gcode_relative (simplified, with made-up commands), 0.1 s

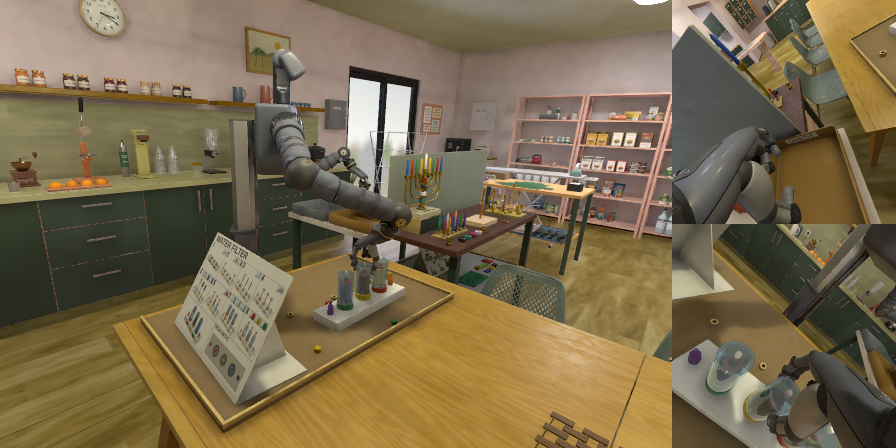R 317 -486 911, 0 0 -100, -68 73 0, 46, tips 15 16 124, 24 77 125, 6 77 125, -10 40 64, -21 39 58. L 461 320 1018, 0 0 -100, -86 51 0, 28, tips 16 -17 107, 16 -77 108, 6 -44 74, -10 -40 66, -21 -39 59. Base. Camera 55 -1550 1361, 14 95 -27, 99 -14 3

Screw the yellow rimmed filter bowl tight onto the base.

T1 G91 G1 X0.2 Y0.1 Z-0.4 A0.4 B-0.2 C-11.5 S30.8
T1 M100 (thumb) 0.9 1.6 -0.2
T1 M100 (index) 0.0 -2.4 -0.2
T1 M100 (middle) 0.1 -1.6 -0.4
T1 M100 (ring) 0.1 -0.4 -1.0
T1 M100 (little) -0.1 1.1 -2.2
T2 G91 G1 X0.0 Y0.0 Z0.0 A0.0 B0.0 C0.0 S28.1
